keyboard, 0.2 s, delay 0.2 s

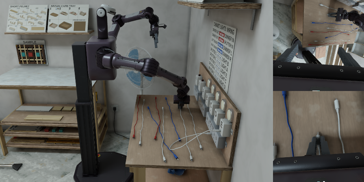R 315 747 1564, 5 84 54, 100 0 -9, 10. L 159 348 1912, 9 87 -49, -3 -49 -87, 110. Base. Camera 1622, 0 37 93, 100 1 0

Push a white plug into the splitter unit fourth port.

R> r29 s7 e1 x10
